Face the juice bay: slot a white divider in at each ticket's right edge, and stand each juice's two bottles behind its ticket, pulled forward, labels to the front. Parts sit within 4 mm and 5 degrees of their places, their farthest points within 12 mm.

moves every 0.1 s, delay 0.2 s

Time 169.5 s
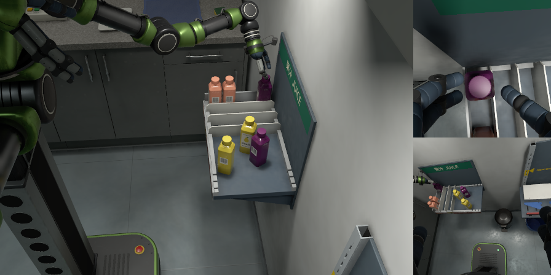C547 R443598395561575525519517403126t500425646i512574647m488574647e416622306 L560746567541591495488500401044t500531645i512470647m488470646e463691545

hold
hold
L499509501
L499518501
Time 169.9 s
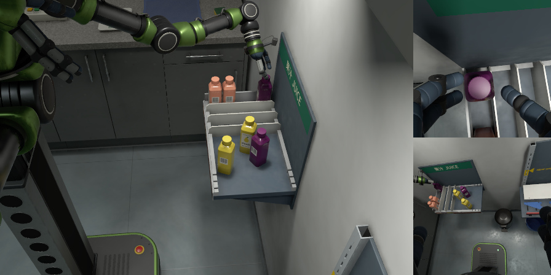C547 R442598395561575525519517403126t500425646i512574647m488574647e416622306 L560747566542591495487500401044t500531645i512470647m488470646e463691545

L498521501
L498517501
hold
hold
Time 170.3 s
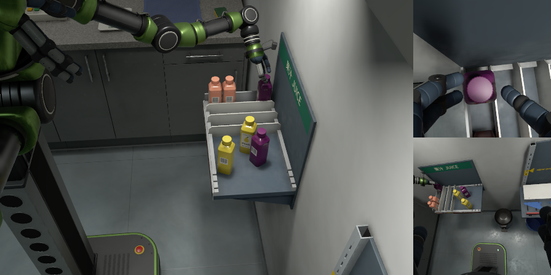C547 R443598395561575525519517403126t500425646i512574647m488574647e416622306 L560752567542591495488500401044t500531645i512470647m488470646e464690545

hold
L499500500
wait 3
Lt500492500i500509499m500508500
Lt500489500i500513499m500511500
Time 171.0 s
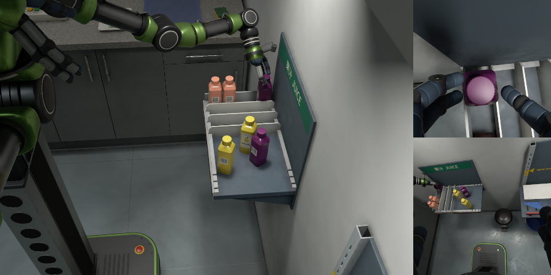C547 R443598395561575525519517403126t500425646i512574647m488574647e416622306 L560754567542591495488500401044t500531645i512470647m488470646e464690546

Lt500489500i500513499m500511500
Lt500498500i500501500m500501500
Lt500494498i500504499m500503499
Lt500487494i500510496m500508496
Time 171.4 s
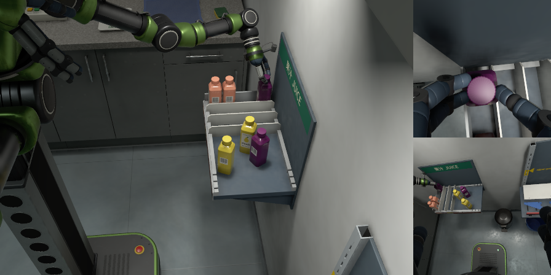C547 R443598395561575525519517403126t500425646i512574647m488574647e416622306 L560754567542591495488500401027t500522645i512478647m488478646e464690546

Lt500483493i500514495m500513496
L498499500t500488495i500512496m500510497
Lt500490497
hold
hold
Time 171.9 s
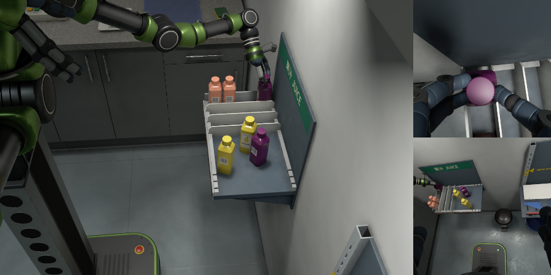C547 R443598395561575525519517403126t500425646i512574647m488574647e416622306 L560754567542591495488500401024t500520644i512479646m488479646e464690546

Li500511497
hold
L499495501
L499488501
L499475501
L499459500t500487495i500512496m500510497
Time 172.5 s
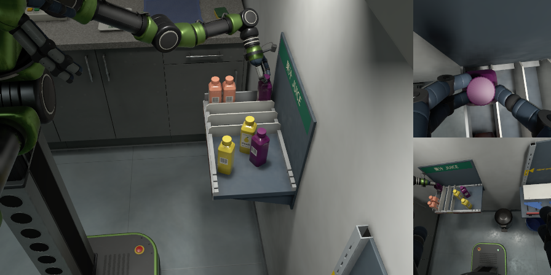C547 R443598395561575525519517403126t500425646i512574647m488574647e416622306 L560753567541591495488500401024t500521644i512480646m488480646e464690546

L498452499500497499500t500485494i500514495m500512496
L496455498500492499500t500483494i500515495m500513496
L493467495499486500500
L490479490499481500500t500484494
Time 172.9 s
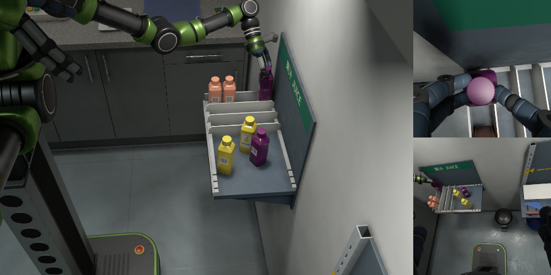C547 R443598395561575525519517403126t500425646i512574647m488574647e416622306 L560740567542591496491500400023t500520644i512480646m488480646e462693545

L486487485499478500500
L481491480500476500500
L476491476500476500500
L472492473500476500500
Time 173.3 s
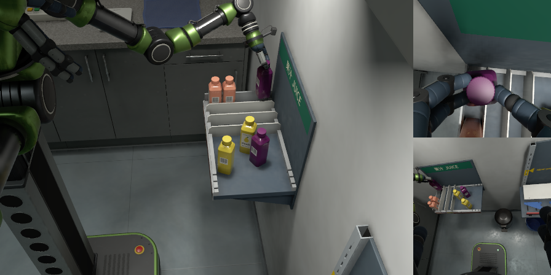C547 R443598395561575525519517403126t500425646i512574647m488574647e416622306 L556734563542591506514500401023t500520644i512480646m488480646e455702538

L468493471499476499500
L465494470499476499500
L463496470499476500500
L461498470499475500500
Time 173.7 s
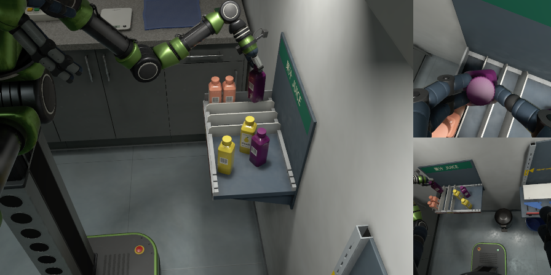C547 R443598395561575525519517403126t500425646i512574647m488574647e416622306 L546732554539591517541499409023t500520644i512480646m488480646e443713529

L461500473499475500500
L461502477500475500500
L464502483500476501500
L467503490500476501500
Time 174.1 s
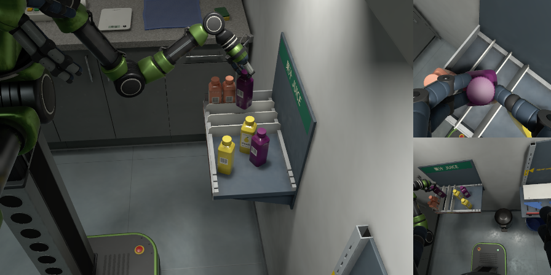C547 R443598395561575525519517403126t500425646i512574647m488574647e417622306 L534733545532591526565499424023t500520644i512480646m488480646e431720520

L471503495499476501500
L474502500499476501500i500516494
L477502504500476501500
L480501506500476501500
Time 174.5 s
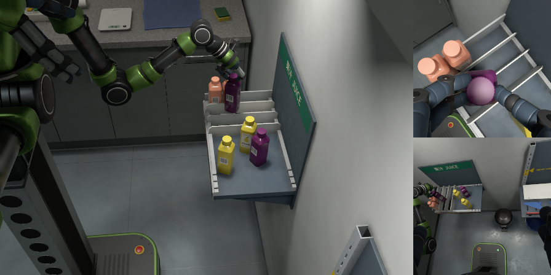C547 R442598395561575525519517403126t500425646i512574647m488574647e417622306 L524734542523592533584499445023t500520644i512480646m488480646e422723515

L482500508500476501500
L483500510500476501500
L486501510500478501500
L489503510500481501500
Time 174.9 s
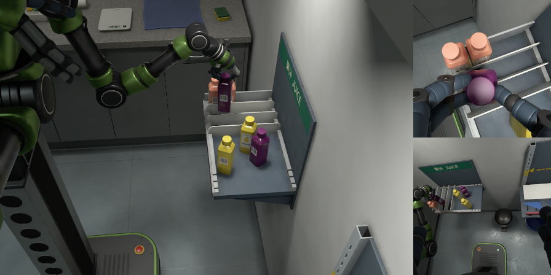C547 R443598395561575525519517403126t500425646i512574647m488574647e417622306 L517735544512592538595500470023t500520644i512480646m488480646e419724513

L492504507500487500500
L495503505500493500500
L497501502
hold
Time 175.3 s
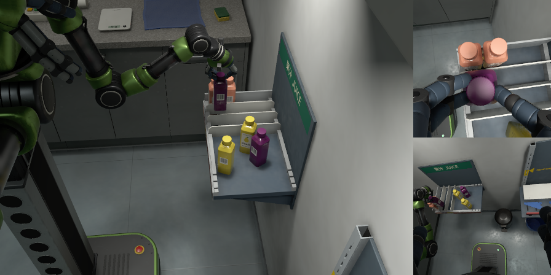C547 R443598395561575525519517403126t500425646i512574647m488574647e417622306 L514736547504592539599501487023t500520644i512480646m488480646e419724513

hold
L498511501
L498523501499499501500
L497534501
L497536501499499500500
